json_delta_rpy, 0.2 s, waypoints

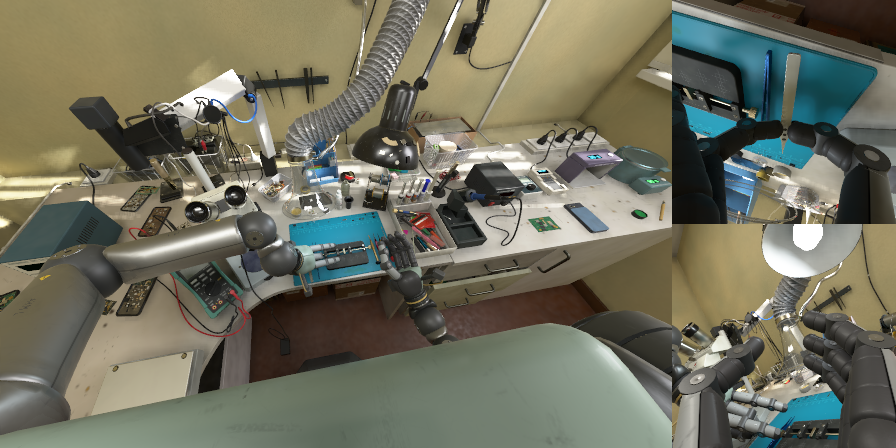R 413 -201 911, 79 33 51, 57 -71 -41, 36, tips 0 -28 145, 23 26 146, 0 26 146, -23 26 146. L 460 17 784, 38 -21 -90, -8 96 -26, 3, tips 0 12 128, 23 -93 137, 0 -8 131, -23 -91 139. Camera 126 -13 1417, 59 -10 -80, -17 -99 0

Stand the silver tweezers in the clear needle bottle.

{"right": {"position": {"x": -15.7, "y": 14.7, "z": -17.2}, "rotation": {"roll": 4.3, "pitch": 0.1, "yaw": -3.5}, "grip": 0.29, "thumb": {"thumb_x": 0.0, "thumb_y": -0.4, "thumb_z": -0.3}, "index": {"index_x": 0.0, "index_y": 0.4, "index_z": 0.1}, "middle": {"middle_x": 0.0, "middle_y": 0.4, "middle_z": 0.1}, "ring": {"ring_x": 0.0, "ring_y": 0.4, "ring_z": 0.1}}, "left": {"position": {"x": -20.0, "y": -33.4, "z": 28.5}, "rotation": {"roll": -15.9, "pitch": 7.6, "yaw": 18.7}, "grip": 0.00, "thumb": {"thumb_x": 0.0, "thumb_y": -3.0, "thumb_z": -2.0}, "index": {"index_x": 0.0, "index_y": 7.4, "index_z": 4.7}, "middle": {"middle_x": 0.0, "middle_y": 7.0, "middle_z": -4.0}, "ring": {"ring_x": 0.0, "ring_y": 11.5, "ring_z": 5.5}}}
